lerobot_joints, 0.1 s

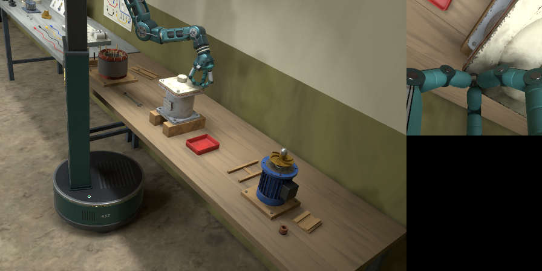R joints 44 24 85 -14 -71 -159, 416 -365 230, 0 0 -100, -42 91 0, 11, tips 0 -13 137, 12 7 137, -12 7 137. Torso joints 834. Base. Camera -241 -1971 986, 35 79 -51, 94 -33 13
{"j1.pos": 44.5, "j2.pos": 23.8, "j3.pos": 84.9, "j4.pos": -14.1, "j5.pos": -71.0, "j6.pos": -158.9, "grip.pos": 7, "thumb_x.pos": 0.0, "thumb_y.pos": -13.2, "thumb_z.pos": 137.1, "index_x.pos": 11.8, "index_y.pos": 6.8, "index_z.pos": 136.6, "middle_x.pos": -12.0, "middle_y.pos": 6.9, "middle_z.pos": 137.0, "t1.pos": 833.9, "forward.pos": 0.0, "left.pos": 0.0, "turn_left.pos": 0.0}

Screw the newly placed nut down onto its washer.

{"j1.pos": 41.1, "j2.pos": 27.1, "j3.pos": 79.2, "j4.pos": -29.9, "j5.pos": -79.5, "j6.pos": -131.7, "grip.pos": 0, "thumb_x.pos": 0.0, "thumb_y.pos": -13.5, "thumb_z.pos": 135.9, "index_x.pos": 7.4, "index_y.pos": 4.2, "index_z.pos": 136.6, "middle_x.pos": -8.7, "middle_y.pos": 4.9, "middle_z.pos": 137.0, "t1.pos": 833.8, "forward.pos": 0.1, "left.pos": 0.0, "turn_left.pos": 0.0}
